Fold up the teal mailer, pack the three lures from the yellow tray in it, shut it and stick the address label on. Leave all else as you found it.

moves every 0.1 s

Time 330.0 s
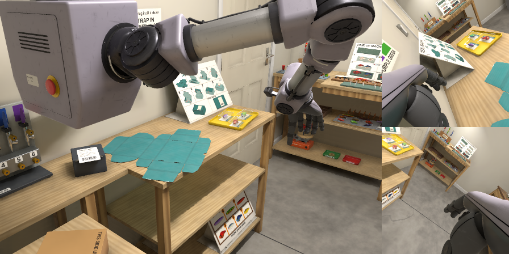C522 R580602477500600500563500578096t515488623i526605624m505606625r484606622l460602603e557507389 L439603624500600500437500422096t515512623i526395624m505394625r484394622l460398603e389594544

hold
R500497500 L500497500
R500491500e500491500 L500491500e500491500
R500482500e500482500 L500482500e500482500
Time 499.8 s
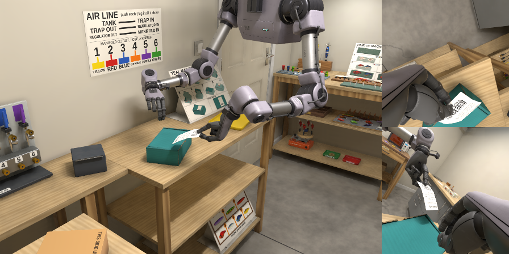C522 R467624573512591460524458413004t516539623i521558625m505558624r489540565l473537559e515589660 L507623536412526540476403510000t515457624i521447626m505447625r488457556l472460551e617594550

R496502497t500495502i500503501m500502502l500500501 L486500552500499500500
Rt501515494i499492497m500492497r500500498l500500498 L485500552499499500500
Rt499500500i500499500m500499500r500499500l500500499 L483500552499499500500
Rt500505499i500497500m500497499r500500499 L478503548499499500500
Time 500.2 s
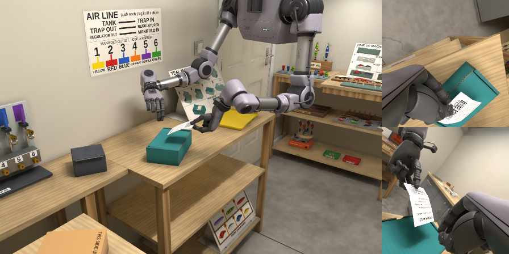C522 R466624573511591459525458413000t515542622i521556625m505555624r489540565l473537559e514588659 L501623557411526538476403511000t516458624i521447626m505447625r488457555l472460551e612600569

Rt501503499i500498499m500499499r500500497l500500497 L473506542500499500500
Rt500495502i500501501m500502501r500500501l500500501 L472508529500499500500
L474508516
Ri500502501 L485505506
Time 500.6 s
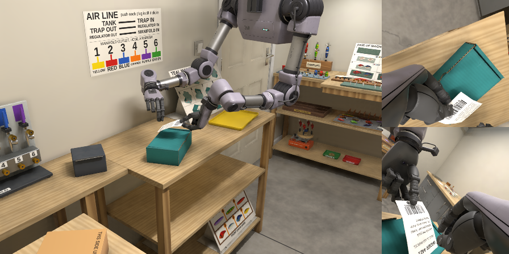C522 R466624573511591459525458413005t515538624i521557626m505557625r489540566l473537559e514588660 L490627568411526537476403511000t516458624i521447626m505447625r488457555l472460551e602600585

hold
Rt500499500
L500500499
hold
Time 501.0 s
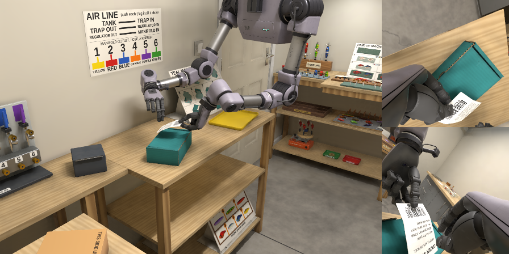C522 R466624573511591459525458413006t515536625i521557625m505558625r489540566l473537560e514589660 L489627568411526537476404511000t516458624i521447626m505447625r488457555l472460551e600600585

hold
L500500500
L499500500
hold
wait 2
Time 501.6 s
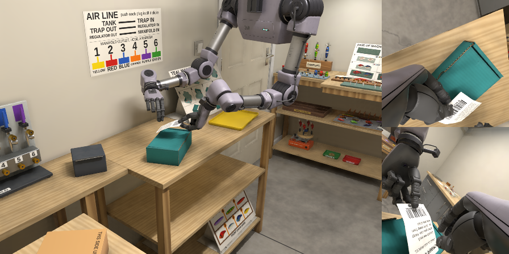C522 R466624573511591459525458413006t515536625i521557625m505558625r489540566l473537560e514589660 L489627568411526537476404511000t516458624i521447626m505447625r488457555l472460551e600600585

R501505500 L502509500499500500500
R501510499 L503517500498500501500
R503515499 L503518500
R503517499 L501514499499500500500
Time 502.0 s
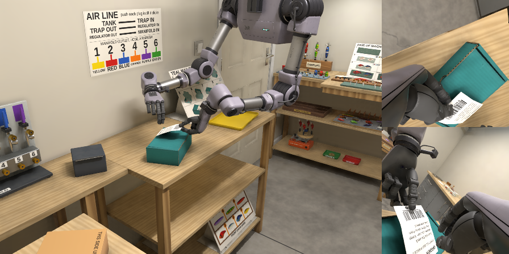C522 R467628573511591459525458413006t515536625i521557625m505558625r489540566l473537560e515589659 L490632568411526537477403512000t516458624i521447626m505447625r488457555l472460551e602600585

R503518499 L499510500499500498500
R502518499 L499507500499500497500
R501515499 L499505500500500496500
R501511500 L500504500500500497500
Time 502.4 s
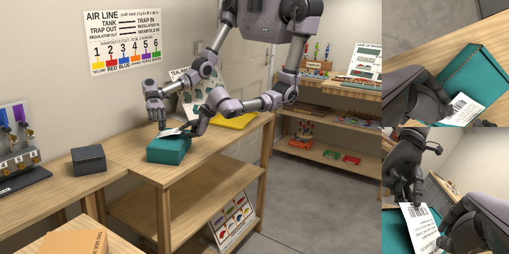C522 R468635573511591459525458413006t515536625i521557625m505558625r489540566l473537560e515588658 L490636568412530537473405513000t516458624i521447626m505447625r488457555l472460551e600600585

R500509500 L500502500499500498500
R500509500
R500509500
R500509500
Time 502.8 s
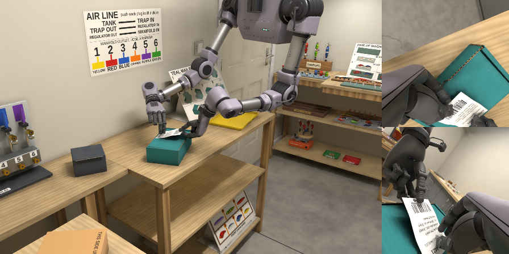C522 R468639573511591459525458413006t515536625i521557625m505558625r489540566l473537560e514588658 L490636568412532536472405514000t516458624i521447626m505447625r488457555l472460551e600600585

R500508500
R500507500 Lt502486495i499510496
hold
R502505500t499495501
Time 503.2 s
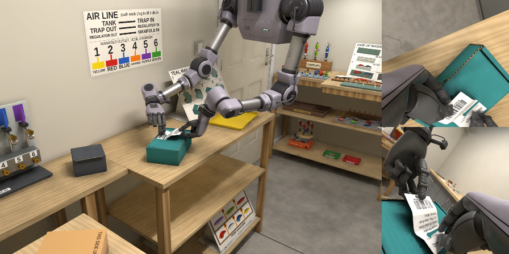C522 R467640573511591459525458413002t516541623i521557625m505558625r489540566l473537560e514587657 L489636568412532536472405514000t516458625i521447626m505447625r488457555l472460551e600600585

Rt498493502
Rt498492502
Rt498491502
Rt498490503
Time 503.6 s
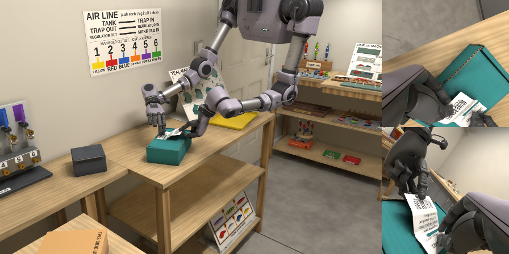C522 R467640573511591459525458413002t516540623i521557625m505558625r489540566l473537560e514587657 L490636568412532537472405514000t516458625i521447626m505447625r488457555l472460551e600600585

hold
Rt497489503 L501500501
Rt497488503
hold
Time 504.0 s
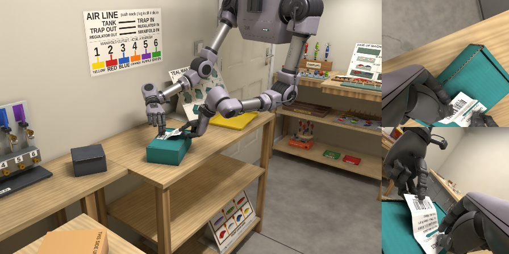C522 R467640572511591459525458413003t516540624i521557625m505558625r489540566l473537560e514587657 L490636568412532536472405514000t516458625i521447626m505447625r488457555l472460551e600600586

Rt497487503
hold
Rt496486502 Lt501493498i500505498m500502499
L501499501t500499500i500501500m500501500
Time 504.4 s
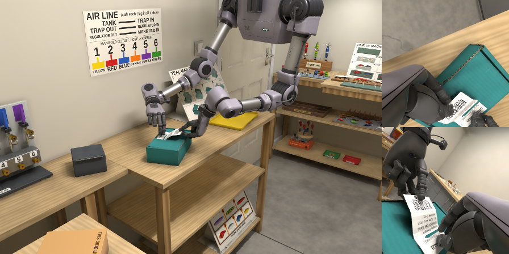C522 R467640572511591459525458413003t516539624i521557625m505558625r489540566l473537560e514587657 L490636568412532536472405514000t516458625i521447626m505447625r488457555l472460551e600600586

Rt496485502 Lt500501500i500499500m500499500
Rt496485503 Li500499500
Lt500501500i500498500m500499500
Rt496485503 Lm500499500
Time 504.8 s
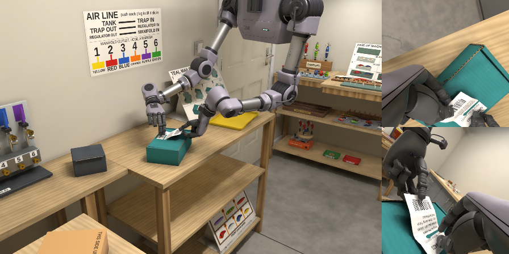C522 R468640572511590459525457413004t515538624i521557625m505558625r489540566l473537560e514587657 L490636568412532536472405514000t516459625i521445626m505446625r488457555l472460551e600600586

Rt496484503 L500500500t500505500i501494500m500495500r500500501
Lt500509499i501491499m500491499r500502505l500501504
Li501490499m500492500r500501505
Rt496483503 Li501492499r500501505l500501504
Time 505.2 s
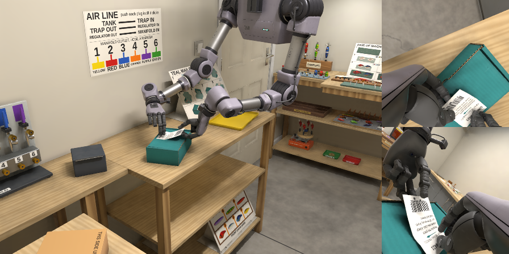C522 R468640572511590459525457413004t515538624i521557625m505558625r489540566l473537560e514587657 L489636568412531537472405514012t516466624i522438625m505441624r488459559l472461554e600600586

Li500497500m500494501r500501505l500501504
Rt496482503 Li500502500r500501505l500501504
Li500503501m500493502r500501504l500501504
L502501500500500500500m500493502l500501502
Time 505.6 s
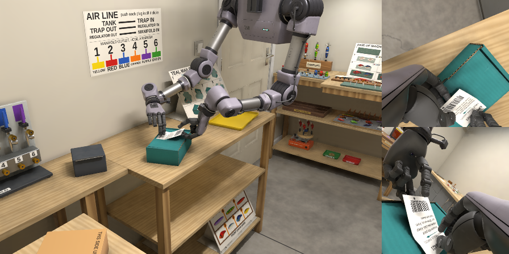C522 R468640572511590459525457413005t515538624i521557625m505558625r489540566l473537560e514587657 L489636568412532536472405514015t515468624i522436625m505440624r489460565l473462558e600600586

R501504502t496482503 L502500500i500502500m500492502
R501501502t496481503 L501499500i500501500m500492502
R505497502
R513493500 Li500501500
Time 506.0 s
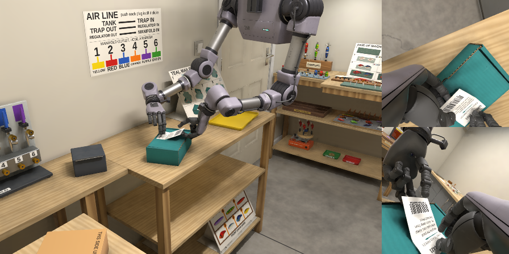C522 R468638572511591459525458413012t513530626i521557625m505558625r489540566l473537560e515588657 L489635568412531537472405514017t515468624i522437625m505435625r489460566l473462559e600600586

R522494497t499490501 L502501500i500501500
R527497494t501499500
R522501495t503512499
R512506497t503515498 Lm500497501
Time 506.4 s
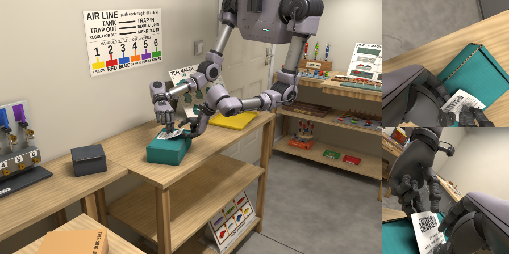C522 R478637570511591459525458413019t512524626i521557625m505558625r489540566l473537560e523592658 L490635568412531537472405514018t515469624i522437626m505435626r489460566l473462559e600600586

R503510500t503513498
R501512500 Lm500498501
R500512500
R500511500 Li500502499m500498501
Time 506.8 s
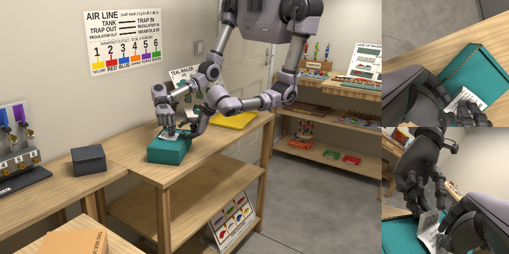C522 R478640570511591459525458413002t516541623i521557625m505558625r489540566l473537560e523592658 L490635568412532536472405514018t515469624i522436626m505435626r489460566l473462559e600600586

R502510500t499495501 L501501500i500503499m500499501
Rt498492502 L503501500
Rt497489503 L504501500i500504499m500499500
Rt497488504 L506501500
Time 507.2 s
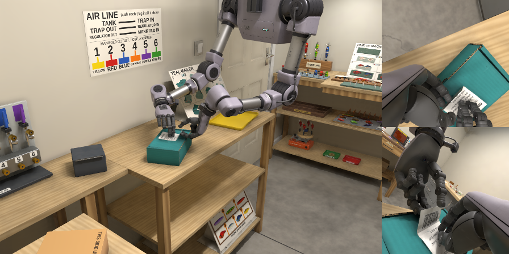C522 R478641570511591459525458413000t517544621i521557625m505558625r489540566l473537560e523592658 L490635568412532536472405514018t515469624i522436626m505436626r489460566l473462559e600600586

Rt496486504 L507500499i500505499
Rt496485504 L508500498m500498500
Rt496483504 L509500498i499507498
Rt496482505 L510500498i499508497
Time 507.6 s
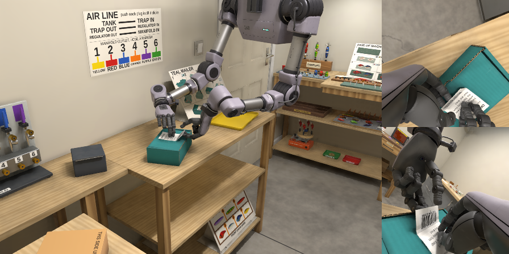C522 R478641570511591459525457413000t517544622i521557625m505558625r489540566l473537560e523592658 L492635568412531537472405514019t515469624i522433627m505436625r489460566l473462559e602600585

Rt495480505 L511499498i499510497
Rt494478505 L511499497i499511496
Rt493476505 L509499498i499511496
Rt493475505 Li499511496m500502499
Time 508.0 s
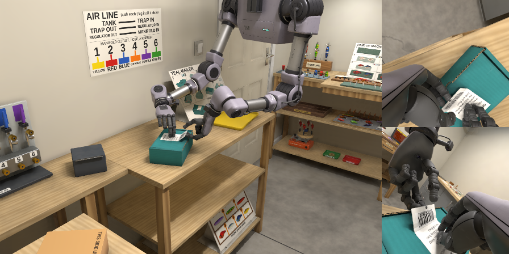C522 R478641569512590459525457413000t518544622i521558625m505558625r489540566l473537560e523592658 L495635567412531537472405514019t515469624i522434626m505435626r489460566l473462559e605601585

R500508502t492473504 Li499512496m500503499
Rt491472504 L504499499m500503500
Rt491471504 Li499512496
R500509502t490470504
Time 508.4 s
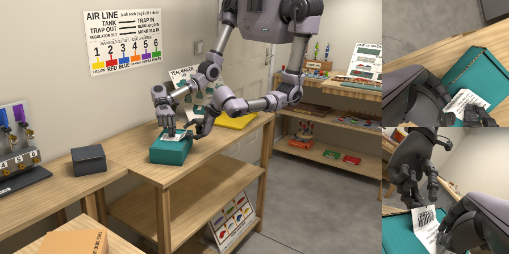C522 R478641569512590459524457413000t518543623i521558625m505558625r489540566l473537560e523592657 L495635567412531537472405514017t515469624i522437625m505438625r489460566l473462559e605601585

R500511503t490468504
Rt489467504 L504499499
Rt489466503 L506499498
Rt488465503 L506499498
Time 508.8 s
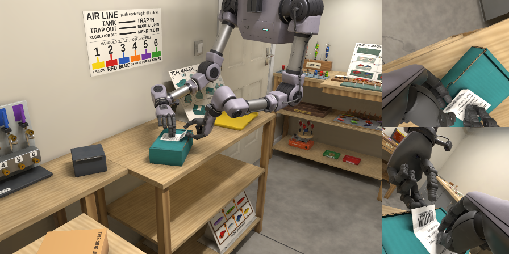C522 R478641569512590458524457413000t517543623i521558625m505558625r489540566l473537560e523592657 L496635567412531537472405514016t515469624i522438625m505438625r489460566l473462559e606601585

Rt488464503
Rt488463503
Li499508497
R500512503t489463503 Li500495502
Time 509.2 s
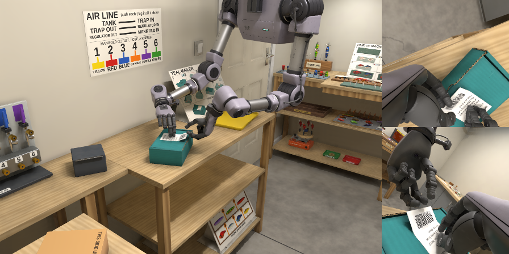C522 R479641569512590458524457413002t516541622i521558625m505558625r489540566l473537560e523592657 L497635566412531537472405514011t515469624i521447622m505438625r489460566l473462559e607601584

Rt489464503 Li501492503
Rt489463503 Li501493503
hold
hold
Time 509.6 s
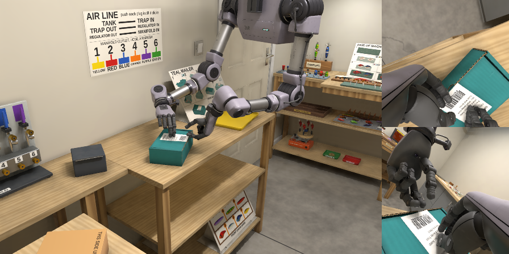C522 R478641569512590458524457413002t516541622i521558625m505558625r489540566l473537560e523592657 L497635566412532536472405514016t515468624i522438626m505438625r489460566l473462559e607601584

L499500502
hold
L500500502
hold
hold
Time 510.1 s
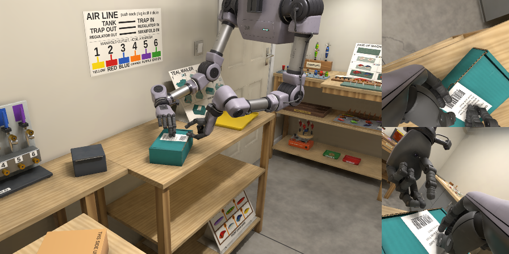C522 R478641569512590458524457413002t516541622i521558625m505558625r489540566l473537560e523592657 L497635567412532536472405514016t515468624i522438626m505438625r489460566l473462559e607601585

R499506504 L512497498t500502501i500498500m500498500
R499500504 L524492494t500505501i501494500m500495500
R501498503t491466503 L533485485t500508500i501491500m500491500
R500499503501499500500t494472501 L535480477t500510500i501490500m500490500
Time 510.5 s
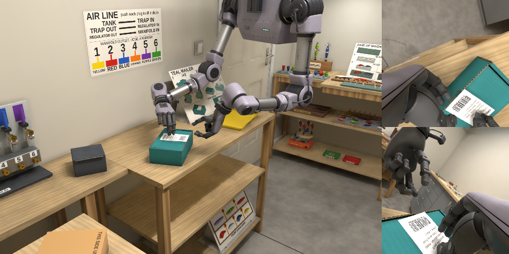C522 R478638569511590459525457413017t509525626i521558625m505558625r489540566l473537560e524592658 L507630562412532536472405514028t515474625i522431626m505431625r489460566l473462559e615601581

R496499502t498479501 L530480476t500511500i501490500m500489500
R492498502500499500500t500486500 L522485481
R487498501500498500500t502492500 L511492490
R486501500500498500500t502499500
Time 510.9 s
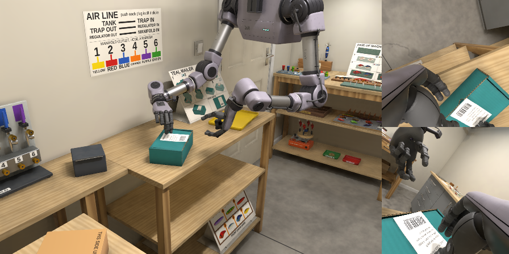C522 R475636569513591459526457413028t510515626i521558625m505558625r489540566l473537560e520591657 L515625555412532536472405514046t515483625i523423626m505422626r489460566l473462559e625599569

R490505500t502505500
R497509500t502509500
R501512500t502511500
R502514500t502511499
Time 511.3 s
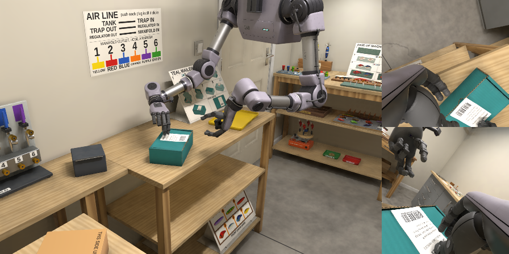C522 R472638569512591460527458413013t514530626i521558625m505558625r489540566l473537560e517589656 L514625555412531537472405514046t515484625i523423626m505422626r489460566l473462559e625599569

R503513500t502508499 L501500500
R503512500t501504499
hold
Rt500496501
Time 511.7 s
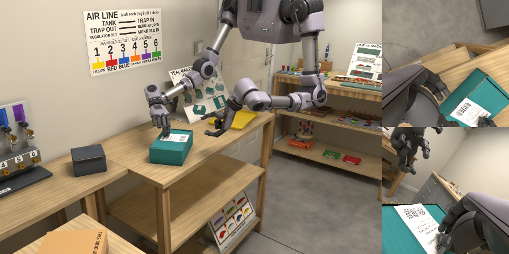C522 R472640570512591459527458414001t515542623i521558625m505558625r489540566l473537560e516588656 L515625555412531536472405514046t515484625i523423626m505422626r489460566l473462559e625599568

Rt500493502
Rt500492502
Rt500491503
Rt500490503
Rt499489503
Rt499488503
Rt499487503 L501501499
Rt499487503 L502501499
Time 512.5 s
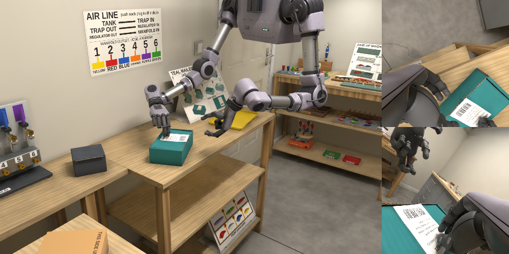C522 R472640569512590459527457414002t516541623i521558625m505558625r489540566l473537560e516588655 L515625555412531536472405514046t515484625i523423626m505422626r489460566l473462559e625599568

Rt499486503
Rt499485503
hold
Rt499484503
R502504501
R502500501t499484504
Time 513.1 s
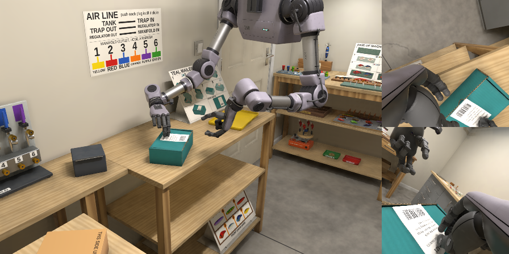C522 R472640569512590459527457414004t516539623i521558625m505558625r489540566l473537560e516588655 L515625555412531536472405514046t515484625i523423626m505422626r489460566l473462559e625599568

R510495500t499484504
R522491498501499500500
R536492494t499492501
R546495490t500502500
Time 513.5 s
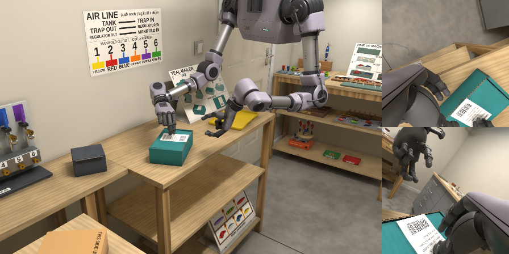C522 R481637568513591460527458413019t514524627i521558625m505558625r489540566l473537560e524592656 L515625555412531537472405514046t515484625i523423626m505422626r489460566l473462559e625599568

R539501491t500510498
R521507495t501511498
R504510499t501508498
R499512501
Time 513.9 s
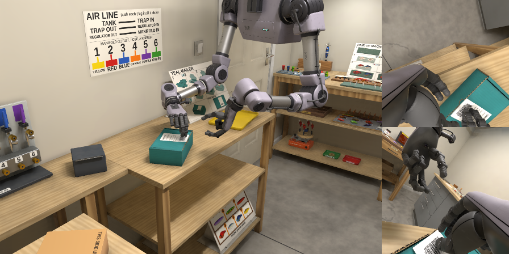C522 R491639565513591460527458414008t515534625i521558625m505558625r489540566l473537560e533595656 L515625555412531537472405514046t515484625i523423626m505422626r489460566l473462559e625599568

R499511501
R500508500
R501507500t499497501
Rt498495502
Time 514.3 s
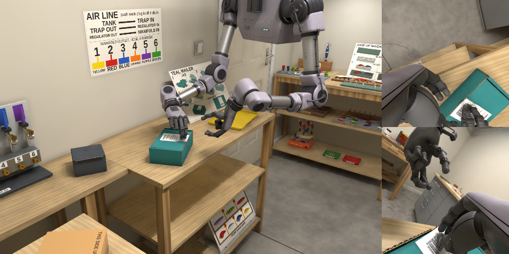C522 R491641565513591460528458414001t516541623i521558625m505558625r489540566l473537560e532594656 L515625555412531537472405514046t515484625i523423626m505422626r489460566l473462559e625598568

R502506500t498493502
Rt497491503
Rt497490503
Rt497488503
Rt497487503
R502500500t497482503i500504500m500503500
R502489501t497477503i501507500m500507500
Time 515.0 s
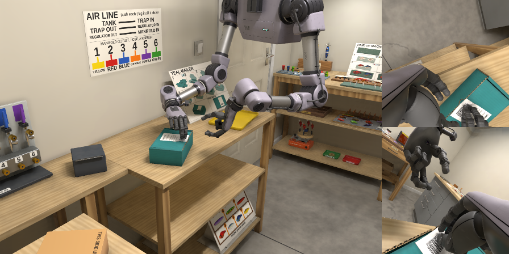C522 R491641565513591460527458414004t516539623i521558625m505558625r489540566l473537560e532595656 L515625555412531536472405514046t515484625i523423626m505422626r489460566l473462559e625599568

R505475506t497473502i501510500m500510500
R509462512t499480499i501511500m500511500
R514459518t501494499i501511500m500511500
R518460524t502500499i501510500m500510500
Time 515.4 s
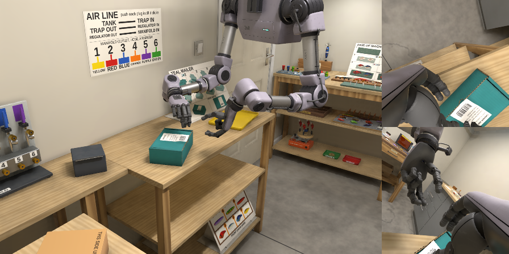C522 R495627570512591460527458413043t513513625i523571625m505571625r489540566l473537560e538597659 L515625555412531537472405514046t515484625i523423626m505422626r489460566l473462559e625599568

R519467524t502503500
R517473520
R511482513
R505492506
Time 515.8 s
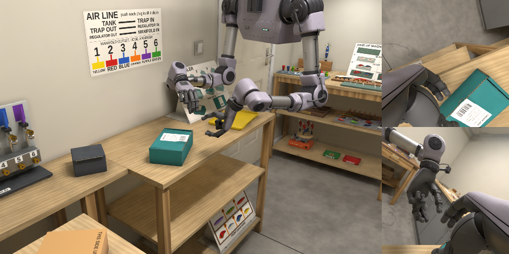C522 R501615578512591460527458413047t515516625i523577625m505578625r489540566l473537560e545599665 L515625555412531537472405514046t515484625i523423626m505422626r489460566l473462559e625598568

hold
hold
hold
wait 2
L499500500
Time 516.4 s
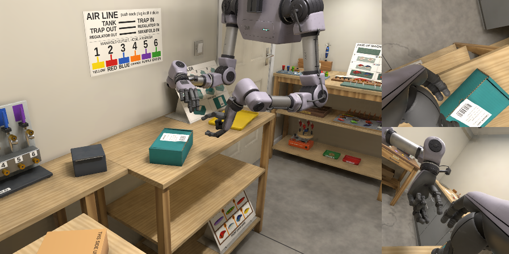C522 R502615578513591460528458414047t515516625i523577625m505578625r489540566l473537560e545599665 L515625555412531536472405514046t515484625i523423626m505422626r489460566l473462559e625599568

hold
hold
hold
hold
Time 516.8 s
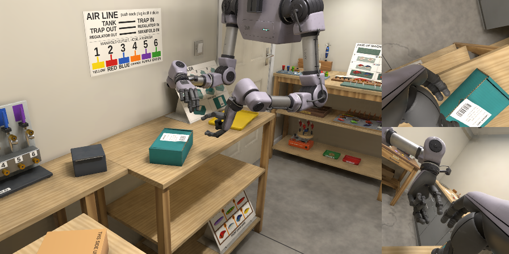C522 R502615578513591460528458414047t515516625i523577625m505578625r489540566l473537560e545599665 L515625555412531536472405514046t515484625i523423626m505422626r489460566l473462559e625599568

hold
hold
hold
hold
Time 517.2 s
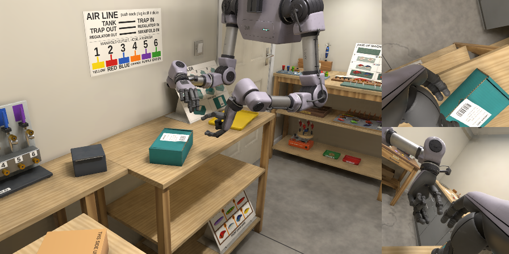C522 R502615578513591460528458414047t515516625i523577625m505578625r489540566l473537560e545599665 L515625555412531536472405514046t515484625i523423626m505422626r489460566l473462559e625599568

done
